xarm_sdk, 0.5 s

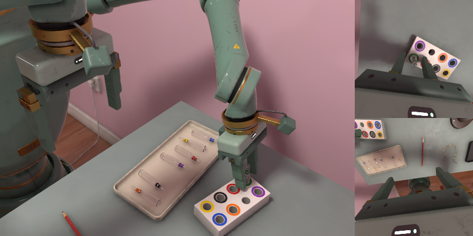R 461 -24 266, 0 0 -100, 0 -100 0, 110. L 629 220 47, 26 -1 -97, -1 -100 1, 42. Camera 788 -223 561, -48 61 -63, 78 62 1
right.set_servo_cartesian([461.0, -24.1, 265.8, 180.0, 0.1, 0.0])
right.set_gripper_position(850)
left.set_servo_cartesian([629.5, 219.6, 47.0, 179.5, -15.0, -0.3])
left.set_gripper_position(325)

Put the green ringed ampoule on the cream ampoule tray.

right.set_servo_cartesian([460.5, -24.2, 266.0, 180.0, 0.1, 0.0])
left.set_servo_cartesian([628.9, 219.3, 47.1, 179.5, -15.1, -0.3])
left.set_gripper_position(101)
